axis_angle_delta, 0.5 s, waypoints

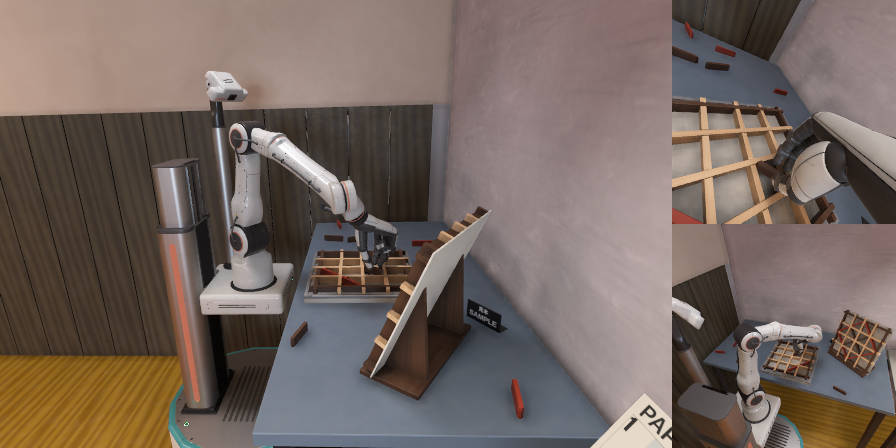R 500 -137 72, 5 5 -100, 73 68 7, 12, tips 21 50 177, 34 83 178, 9 83 178, -14 58 88, -31 56 79. Base. Camera 428 -1278 554, -4 96 -29, 100 3 -3

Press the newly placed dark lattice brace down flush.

position: 1.9 0.8 0.4; rotation: 0.21 0.98 -0.05 0.2; gripper: 1.2; thumb: 0.0 0.1 0.0; index: 0.0 0.0 0.0; middle: 0.0 0.0 0.0; ring: 0.0 0.0 0.6; little: 0.1 0.0 0.4
base: 0.0 0.0 0.0
